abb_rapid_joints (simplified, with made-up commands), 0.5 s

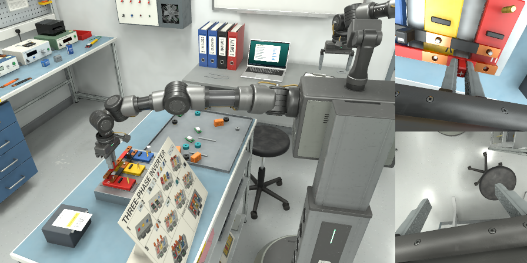R joints 154 -7 -134 95 -28 59 -160, 457 -2 348, 0 0 -100, 0 100 0, 110. L joints 58 109 -137 28 -39 69 124, -136 894 110, 0 -1 -100, -100 9 0, 14. Torso joints 716. Base. Camera -1039 315 928, 81 19 -55, 21 -98 -3
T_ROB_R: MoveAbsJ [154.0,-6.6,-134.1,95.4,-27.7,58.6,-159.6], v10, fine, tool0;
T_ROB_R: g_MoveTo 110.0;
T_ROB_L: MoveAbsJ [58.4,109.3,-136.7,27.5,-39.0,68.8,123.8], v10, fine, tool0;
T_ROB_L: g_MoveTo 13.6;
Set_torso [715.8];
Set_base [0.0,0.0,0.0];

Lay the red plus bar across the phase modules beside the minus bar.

T_ROB_R: MoveAbsJ [154.1,-6.7,-134.1,95.3,-27.7,58.8,-159.6], v10, fine, tool0;
T_ROB_L: MoveAbsJ [62.7,109.3,-139.4,28.1,-37.9,66.7,124.5], v40, fine, tool0;
T_ROB_L: g_MoveTo 0.0;
Set_torso [714.7];
Set_base [0.2,0.0,0.0];
